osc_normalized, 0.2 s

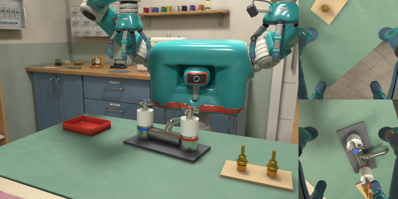R 459 -146 280, 0 0 -100, -17 99 0, 105, tips 0 -59 123, 59 0 124, 0 59 124, -59 0 124. L 495 282 291, 0 0 -100, -15 -99 0, 105, tips 0 59 123, 59 0 123, 0 -59 123, -59 0 123. Base. Camera 1262 222 338, -91 -34 -23, -35 94 0

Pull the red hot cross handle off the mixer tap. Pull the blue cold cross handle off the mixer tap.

[0.025, 0.083, -0.153, -0.003, 0.000, 0.196, -0.43, 0.000, 0.014, 0.004, -0.046, 0.000, 0.004, 0.000, -0.047, 0.004, 0.047, 0.000, 0.004, 0.038, -0.261, -0.080, 0.000, 0.000, -0.232, -0.43, 0.000, -0.013, 0.005, -0.039, 0.000, 0.004, 0.000, 0.039, 0.004, 0.039, 0.000, 0.004, -0.007, 0.002, -0.007]
